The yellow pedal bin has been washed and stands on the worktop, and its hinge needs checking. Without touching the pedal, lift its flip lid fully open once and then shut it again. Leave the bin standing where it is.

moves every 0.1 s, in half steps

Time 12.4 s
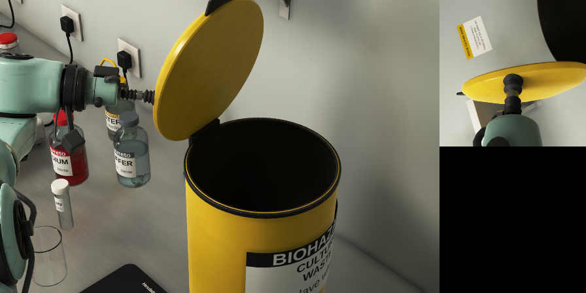C537 R478642472599516503483598514000e441621377

R535508471523502530500
R534510472523502530500
R531512473523500530500
R531516473522500527500
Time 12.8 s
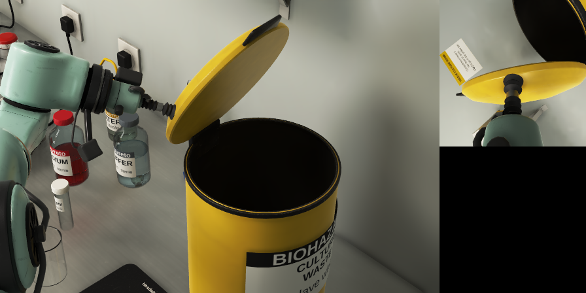C537 R485645466592538508462587531000e446613369

R530518474522500527500
R529520476523500530500
R527522478523500530500
R526524476522500527500
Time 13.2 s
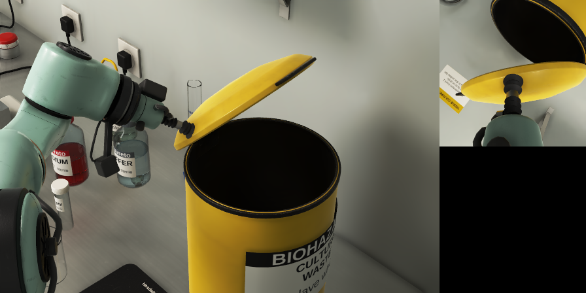C537 R491650461582555517444569546000e451608360

R525526478522500527500
R524528480523500530500
R520528482523500530500
R519530484522500527500
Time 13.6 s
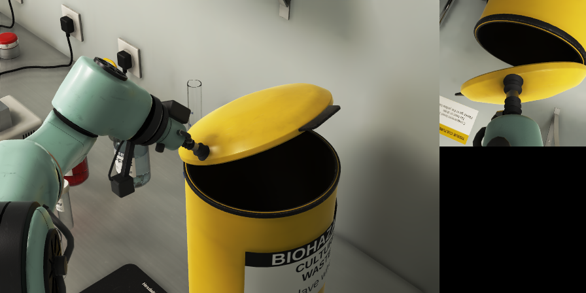C537 R496657457567568529430545556000e455603351

R517532485522502527500
R516534487524500529500
R513534487523500530500
R512534489521500529500
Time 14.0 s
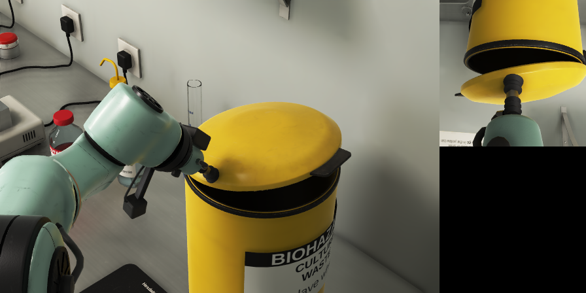C537 R499665455551575542423518562000e458601345

R508530491519500522500
R506522495515500517500
R505514496510500514500
R504508498506500509500
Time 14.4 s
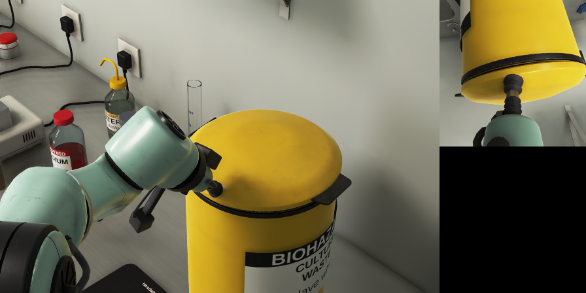C537 R500670454541576550422501562000e459600342

hold
hold
R501498498
hold
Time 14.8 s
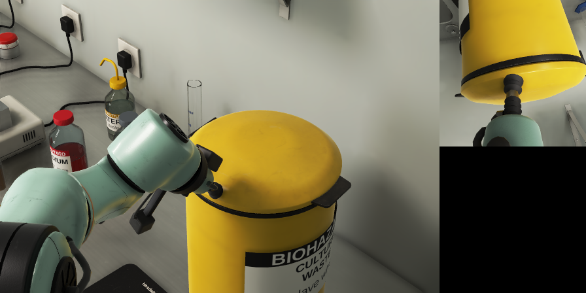C537 R500671454540576550422500563000e459600342

R501498498500502500530
hold
R501496498
hold
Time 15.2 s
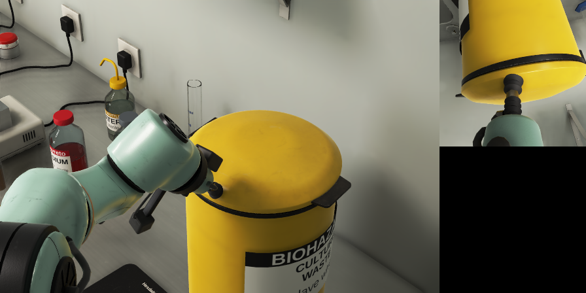C537 R500671454540576550422499563000e459600342

hold
hold
hold
R499498497
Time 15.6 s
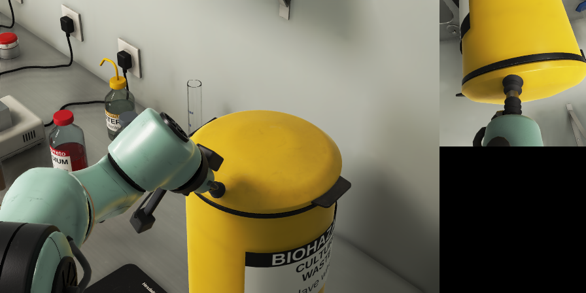C537 R500670454541576550423500563040e459600342

R498496496
R494488491
R485478490498500499500
R467476502490508493500
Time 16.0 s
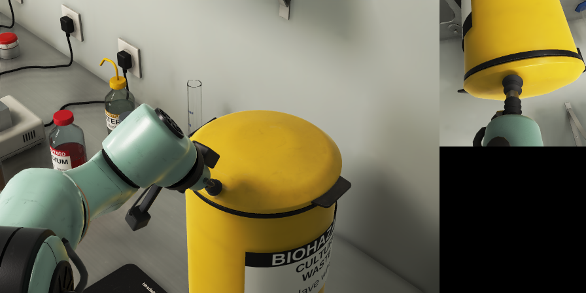C537 R498668453542577548423501564040e459599340

R452478520482516488500
R453488540479520485500
R463498550477520484500
R479508549480518484500
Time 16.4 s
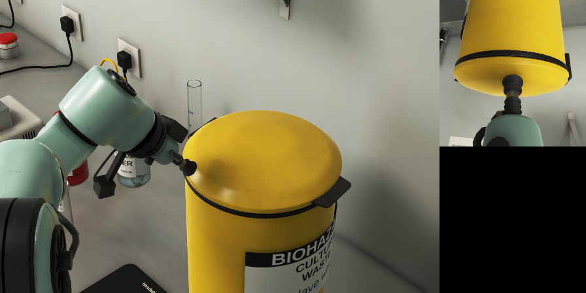C537 R489666462556578528434521572040e456604353

R492516543485516487500
R504518527490510493500
R510516510497502498460
R510508500
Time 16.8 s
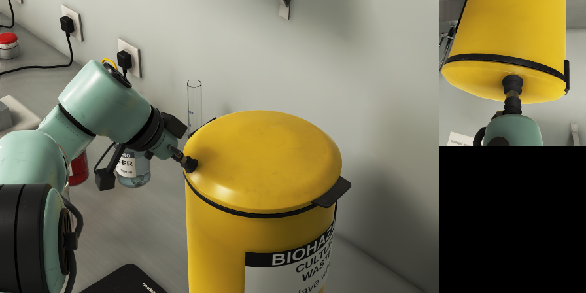C537 R490670468561577520440528574040e454610365

R506504499
R503502502500502500500
R505502506500504500500
R511502512500506500500
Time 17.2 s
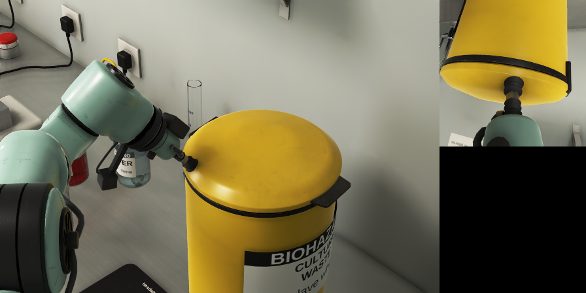C537 R491671469561577519441528576000e454611366

R515502513500506500500
R512502508
hold
hold
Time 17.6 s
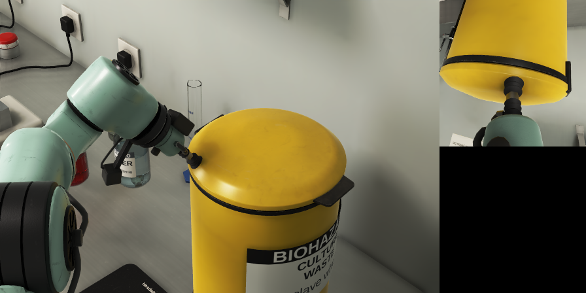C537 R493671470561577518442528577000e455613368

R509502504500502500500
R513502509500504500500
R520502514498506499500
R523502516498508499500
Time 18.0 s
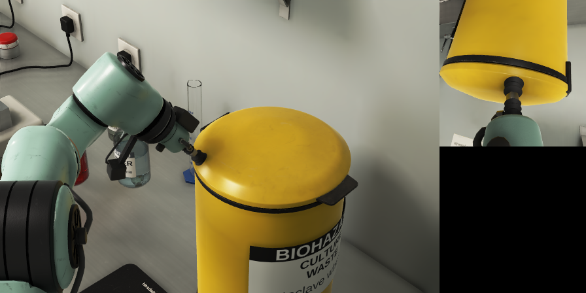C537 R495671473562577516445528579000e455614371

R525502520500508500500
R525502520500508500500
R521500515501506498500
R518500510500504500500
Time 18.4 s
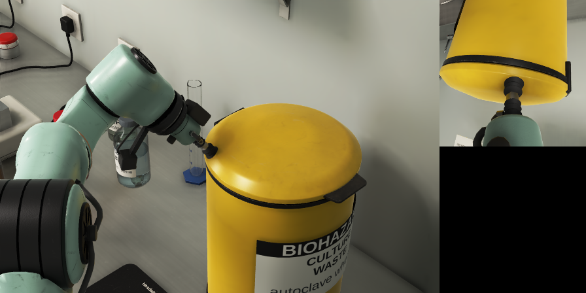C537 R499671477563577513449528582000e456618376

R511500505
hold
hold
R504500498498500499530
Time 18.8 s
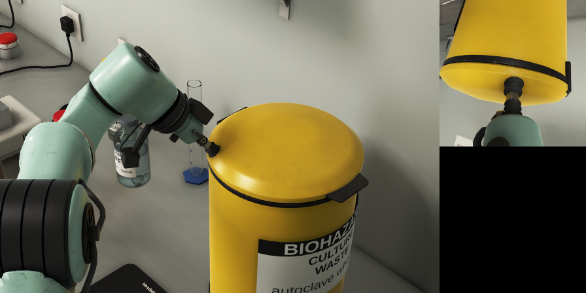C537 R500671477563577512450528582000e457619377

R501498498
R495490497
R485476494
R465452491
